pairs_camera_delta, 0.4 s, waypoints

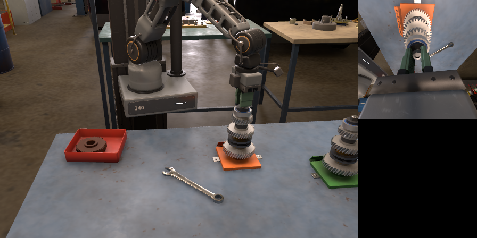R 205 -57 989, 0 88 47, 29 45 -85, 18. Base. Camera 636, 0 -88 -47

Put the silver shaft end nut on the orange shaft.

position x=+0 y=+2 z=+1 rotation rx=+0.1 ry=+38.1 rz=+20.2 grip=-8
